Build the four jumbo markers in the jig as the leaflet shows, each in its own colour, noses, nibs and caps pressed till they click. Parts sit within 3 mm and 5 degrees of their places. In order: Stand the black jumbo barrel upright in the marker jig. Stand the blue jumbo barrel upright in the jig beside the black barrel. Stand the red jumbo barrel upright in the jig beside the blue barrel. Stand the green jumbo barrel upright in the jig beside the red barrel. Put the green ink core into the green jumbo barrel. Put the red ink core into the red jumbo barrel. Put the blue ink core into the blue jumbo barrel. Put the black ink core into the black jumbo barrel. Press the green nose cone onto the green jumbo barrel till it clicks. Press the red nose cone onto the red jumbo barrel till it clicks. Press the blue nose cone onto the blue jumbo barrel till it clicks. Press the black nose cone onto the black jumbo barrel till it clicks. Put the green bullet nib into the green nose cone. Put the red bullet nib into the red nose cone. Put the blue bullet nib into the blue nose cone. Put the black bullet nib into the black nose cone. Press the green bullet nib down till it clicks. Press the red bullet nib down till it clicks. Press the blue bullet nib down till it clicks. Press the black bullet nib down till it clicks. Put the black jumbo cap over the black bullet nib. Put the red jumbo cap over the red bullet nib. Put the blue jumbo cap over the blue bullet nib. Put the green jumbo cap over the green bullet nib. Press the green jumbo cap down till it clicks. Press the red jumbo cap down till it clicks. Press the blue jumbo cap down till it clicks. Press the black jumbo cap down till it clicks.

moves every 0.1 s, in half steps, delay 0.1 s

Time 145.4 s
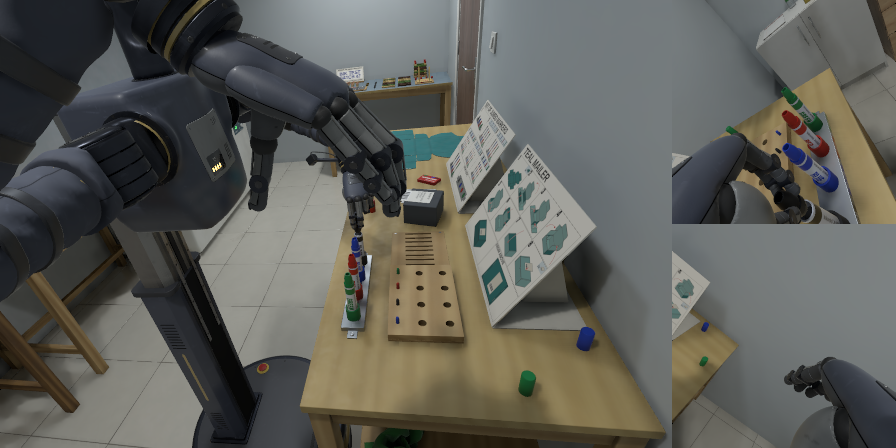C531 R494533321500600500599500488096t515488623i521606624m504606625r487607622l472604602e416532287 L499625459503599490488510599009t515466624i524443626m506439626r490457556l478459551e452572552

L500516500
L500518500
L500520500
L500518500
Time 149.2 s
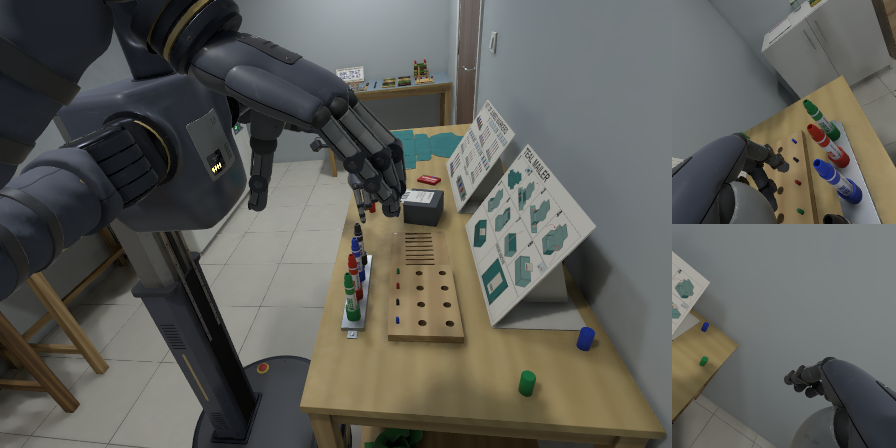C531 R494533321500600500599500488096t515488623i521606624m504606625r487607622l472604602e416532287 L504614455503599490488510599045t515492627i521411628m505453603r490460566l479461559e458573549

hold
Lm500501494
hold
L501502498t500488501i500508501
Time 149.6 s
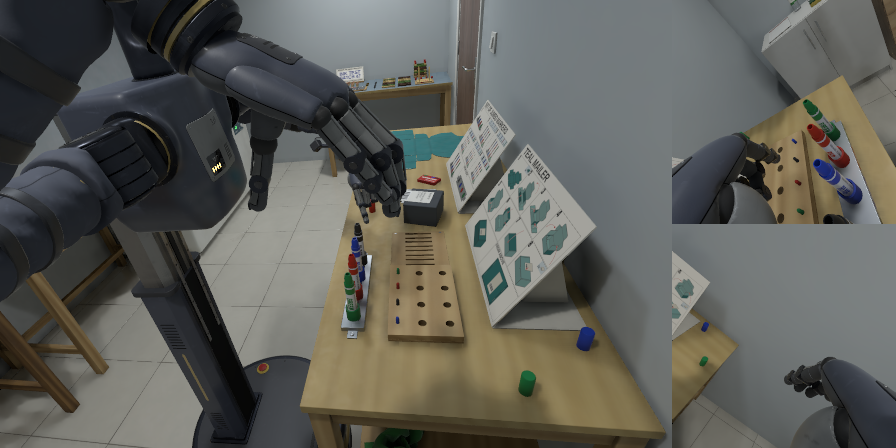C531 R494533321500600500599500488096t515488623i521606624m504606625r487607622l472604602e416532287 L504614455503599490488510599071t515512623i515395624m506457575r490460566l479461559e458573549

L504504497t500484501i500511501
L507504495t500485501i500512501
L507504495t500488500i500513500
L508508493t500487500i500513500
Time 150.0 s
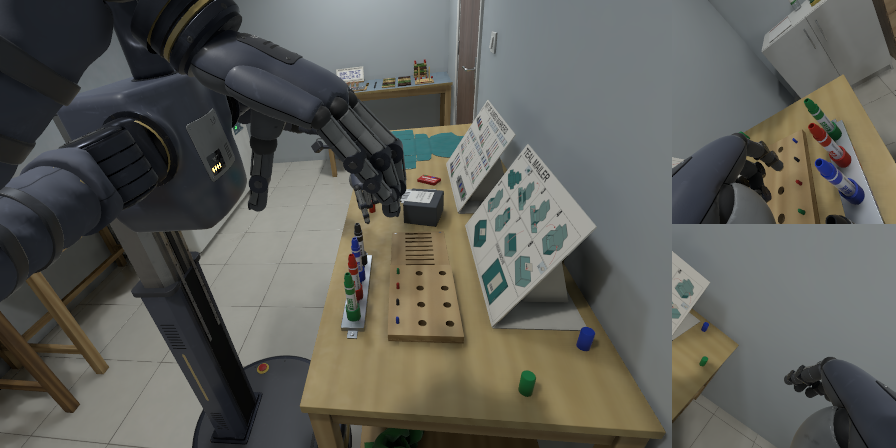C531 R494533321500600500599500488096t515488623i521606624m504606625r487607622l472604602e416532287 L505615454503599490488510599049t515496624i515407625m506457574r490460566l479461559e459574548

L510510490502498501500t500487500i500513500
L514512487502496501500t500488500i500513500
L518516487502494501500t500490500i500512500
L519518485502494501500t500492500i500512500
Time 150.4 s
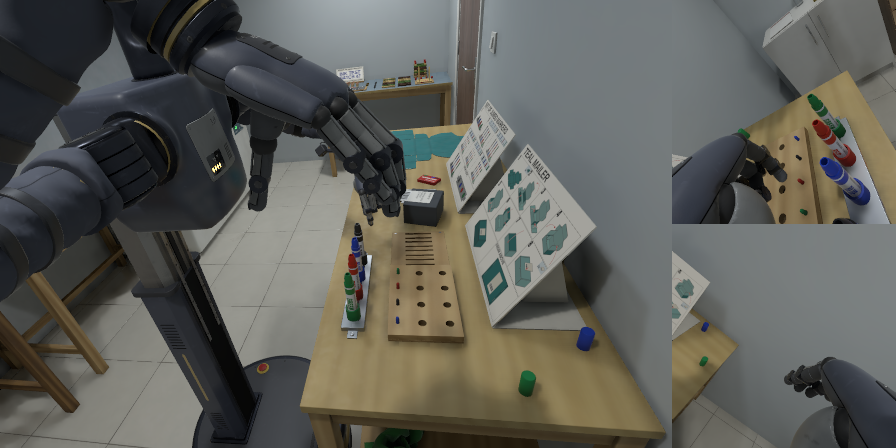C531 R494533321500600500599500488096t515488623i521606624m504606625r487607622l472604602e416532287 L507617452503600491486509599027t515482625i515423625m506457574r490460566l479461559e461577546

L518518483502494501500t500492500i500512500
L520520484502494501500t500491500i499505500
L521524482504492500500t500496500i500505500
L522528480504492500500t500496500
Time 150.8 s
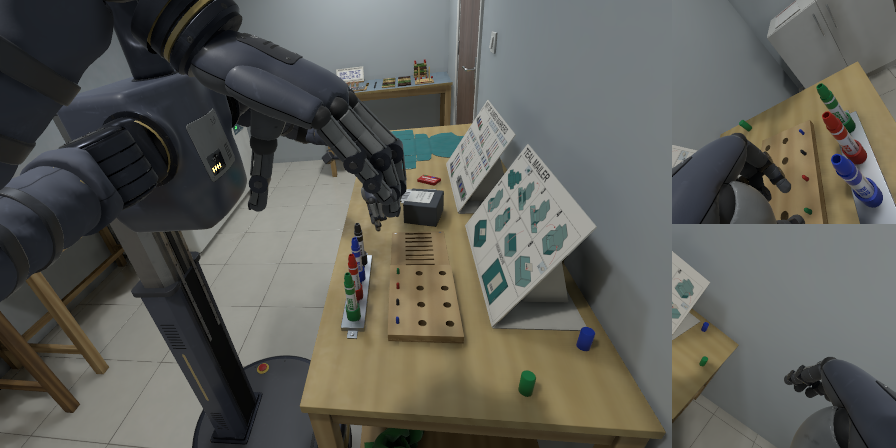C531 R494533321500600500599500488096t515488623i521606624m504606625r487607622l472604602e416532287 L512622448502600493481507598011t515472625i515435625m506457574r490460566l479461559e464581541

L524530481502492501500t501497499i501506499r500500499
L523528483502492501500t500498500i500502500r499500500
L520528484503492499500
L517530486503492499500
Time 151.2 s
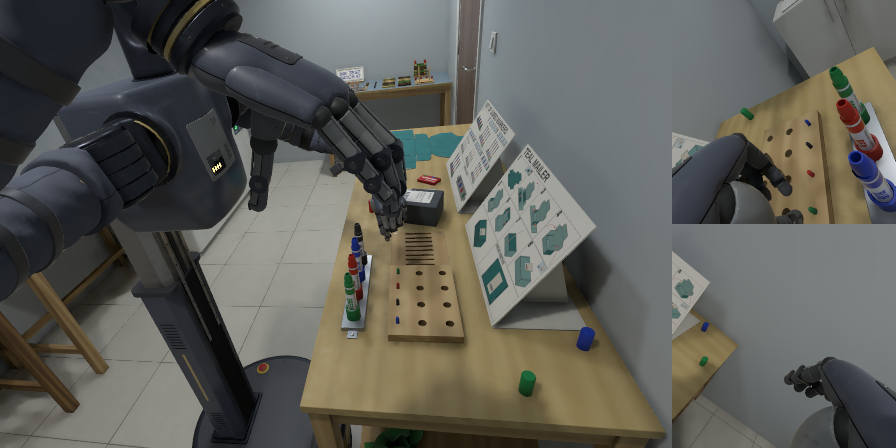C531 R494533321500600500599500488096t515488623i521606624m504606625r487607622l472604602e416532287 L517628444501600496475505597006t515469624i516438625m506457574r490460566l479461559e467586535

L514530487504492502500
L514530487504492502500
L514530487503492499500
L512528491503494499500
